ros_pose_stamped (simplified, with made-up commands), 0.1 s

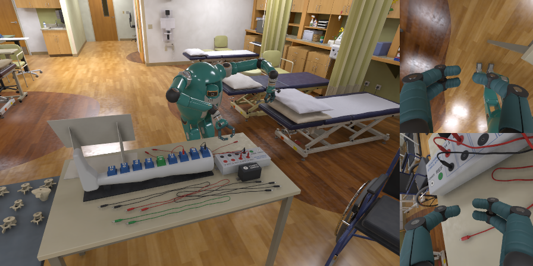R 527 -219 98, 68 8 -73, -51 -67 -55, 19, tips 0 -18 130, 12 17 131, -12 17 131. L 444 343 197, 0 0 -100, 1 -100 0, 18, tips 0 18 129, 12 -17 131, -12 -17 131. Base. Camera 1408 -1298 912, -65 59 -49, 66 75 2
right_pose: {position: {x: 0.5268, y: -0.2195, z: 0.0984}, orientation: {x: -0.855, y: 0.365, z: -0.318, w: 0.184}}
right_gripper: {position: 0.0187}
right_thumb: {thumb_x: 0.0000, thumb_y: -0.0185, thumb_z: 0.1298}
right_index: {index_x: 0.0115, index_y: 0.0175, index_z: 0.1307}
right_middle: {middle_x: -0.0115, middle_y: 0.0172, middle_z: 0.1306}
left_pose: {position: {x: 0.4435, y: 0.3425, z: 0.1967}, orientation: {x: -1.000, y: -0.005, z: -0.002, w: 0.000}}
left_gripper: {position: 0.0182}
left_thumb: {thumb_x: 0.0000, thumb_y: 0.0184, thumb_z: 0.1293}
left_index: {index_x: 0.0115, index_y: -0.0169, index_z: 0.1306}
left_middle: {middle_x: -0.0115, middle_y: -0.0169, middle_z: 0.1306}
base: {forward: 0.0000, left: 0.0000, turn_left: 0.000}

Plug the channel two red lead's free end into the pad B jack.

right_pose: {position: {x: 0.5156, y: -0.1912, z: 0.0933}, orientation: {x: -0.840, y: 0.464, z: -0.227, w: 0.168}}
right_gripper: {position: 0.0188}
right_thumb: {thumb_x: 0.0000, thumb_y: -0.0190, thumb_z: 0.1298}
right_index: {index_x: 0.0115, index_y: 0.0180, index_z: 0.1310}
right_middle: {middle_x: -0.0115, middle_y: 0.0177, middle_z: 0.1307}
left_pose: {position: {x: 0.4434, y: 0.3423, z: 0.1956}, orientation: {x: -1.000, y: -0.005, z: -0.001, w: 0.000}}
left_gripper: {position: 0.0185}
left_thumb: {thumb_x: 0.0000, thumb_y: 0.0182, thumb_z: 0.1293}
left_index: {index_x: 0.0115, index_y: -0.0166, index_z: 0.1306}
left_middle: {middle_x: -0.0115, middle_y: -0.0166, middle_z: 0.1306}
